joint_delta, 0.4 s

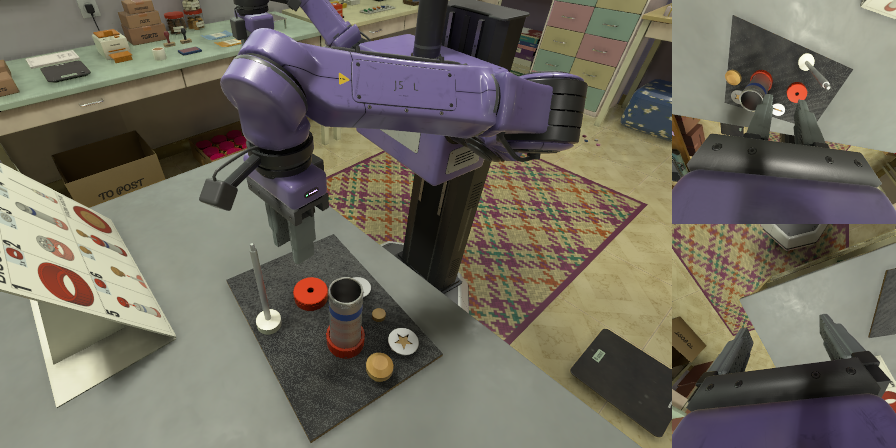R joints 155 39 60 104 99 118 -165, 397 -150 260, 0 0 -100, 0 100 0, 94. L joints 134 41 57 68 -16 -126 -105, 564 335 217, -1 0 -100, 18 -98 0, 32. Torso joints 584. Base. Camera 699 669 561, -39 -65 -66, -85 52 -1

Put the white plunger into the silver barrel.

R499500501501501499502500 L469360450347566524740500 B500500500
